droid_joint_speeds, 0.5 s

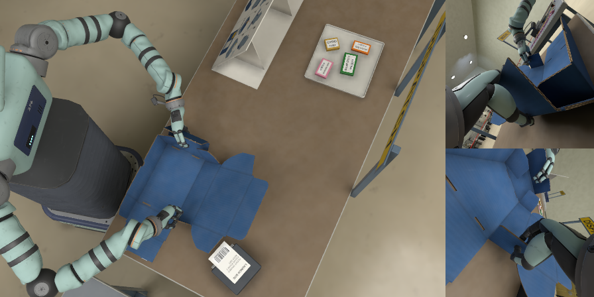R joints 48 56 -50 99 75 -45 -21, 554 -172 846, 43 -7 -90, 29 96 6, 0, tips 15 31 90, 16 43 90, 5 39 59. L joints 37 48 -40 100 100 -35 -44, 519 98 866, 36 -38 -85, -23 85 -47, 51, tips 5 -1 104, 18 -63 105, 4 -67 104. Torso joints 241. Base. Camera 838 -368 2422, -11 28 -95, 98 19 -6

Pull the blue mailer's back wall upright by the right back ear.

[0.00, 0.00, 0.00, 0.00, 0.00, 0.00, 0.00, 1.00, 0.000, 0.000, 0.000, 0.000, 0.000, 0.000, 0.000, 0.002, -0.002, 0.01, 0.04, 0.02, 0.02, 0.04, -0.02, 0.01, 0.32, -0.007, 0.024, -0.002, 0.000, 0.002, -0.001, 0.001, -0.002, -0.001, 0.000, 0.000, 0.000, 0.000]
